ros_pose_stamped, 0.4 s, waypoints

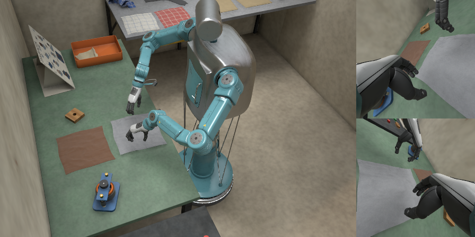R 432 -84 113, 0 0 -100, 74 67 0, 50, tips 15 14 124, 21 80 126, 4 79 125. L 466 120 98, 0 0 -100, -93 37 0, 50, tips 15 -14 125, 21 -79 125, 4 -79 126. Base. Camera 679 1272 1512, -24 -64 -73, -95 32 3
right_pose: {position: {x: 0.4321, y: -0.0835, z: 0.1127}, orientation: {x: -0.406, y: -0.914, z: -0.001, w: 0.000}}
right_gripper: {position: 0.0503}
right_thumb: {thumb_x: 0.0149, thumb_y: 0.0142, thumb_z: 0.1242}
right_index: {index_x: 0.0211, index_y: 0.0796, index_z: 0.1257}
right_middle: {middle_x: 0.0042, middle_y: 0.0793, middle_z: 0.1251}
left_pose: {position: {x: 0.4656, y: 0.1200, z: 0.0982}, orientation: {x: -0.561, y: 0.828, z: 0.000, w: 0.000}}
left_gripper: {position: 0.0499}
left_thumb: {thumb_x: 0.0146, thumb_y: -0.0142, thumb_z: 0.1246}
left_index: {index_x: 0.0213, index_y: -0.0791, index_z: 0.1252}
left_middle: {middle_x: 0.0040, middle_y: -0.0791, middle_z: 0.1256}
base: {forward: 0.0000, left: 0.0000, turn_left: 0.000}

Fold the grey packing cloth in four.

right_pose: {position: {x: 0.4397, y: -0.1022, z: 0.0768}, orientation: {x: -0.606, y: -0.795, z: -0.002, w: 0.002}}
right_gripper: {position: 0.0504}
right_thumb: {thumb_x: 0.0150, thumb_y: 0.0139, thumb_z: 0.1242}
right_index: {index_x: 0.0210, index_y: 0.0797, index_z: 0.1257}
right_middle: {middle_x: 0.0042, middle_y: 0.0793, middle_z: 0.1250}
left_pose: {position: {x: 0.4514, y: 0.1104, z: 0.0676}, orientation: {x: -0.659, y: 0.752, z: 0.000, w: 0.000}}
left_gripper: {position: 0.0501}
left_thumb: {thumb_x: 0.0148, thumb_y: -0.0139, thumb_z: 0.1246}
left_index: {index_x: 0.0212, index_y: -0.0791, index_z: 0.1252}
left_middle: {middle_x: 0.0040, middle_y: -0.0792, middle_z: 0.1255}
